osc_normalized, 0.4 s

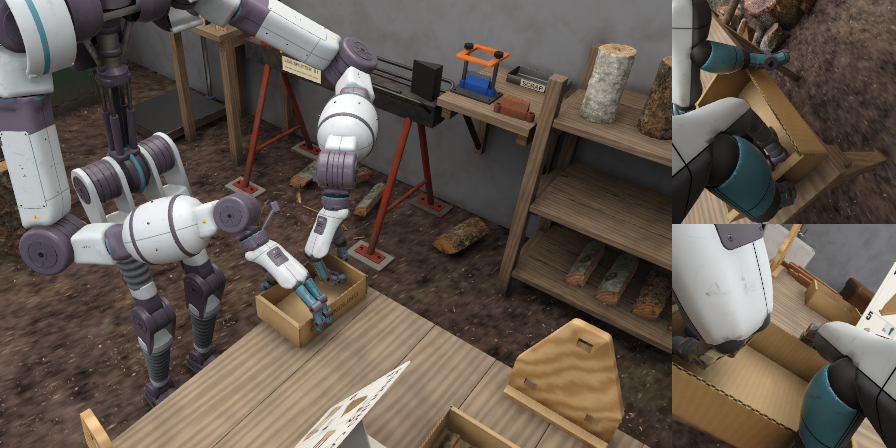R 570 -27 822, 13 0 -99, 99 -6 13, 119, tips 21 -39 135, 29 155 135, 5 152 138. L 579 123 836, 33 30 -90, 3 94 33, 5, tips 22 -46 151, 30 -72 153, 6 -71 152. Base. Camera 1210 -672 1772, -50 61 -62, 77 64 1

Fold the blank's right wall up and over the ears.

[0.162, -0.079, 0.000, 0.002, -0.002, 0.032, -1.00, -0.010, -0.001, 0.000, 0.000, 0.000, 0.000, 0.000, 0.000, 0.000, 0.148, -0.080, 0.003, 0.003, 0.011, 0.027, 1.00, 0.000, 0.000, 0.000, 0.000, 0.000, 0.000, 0.000, 0.000, 0.000, 0.000, 0.000, 0.000]
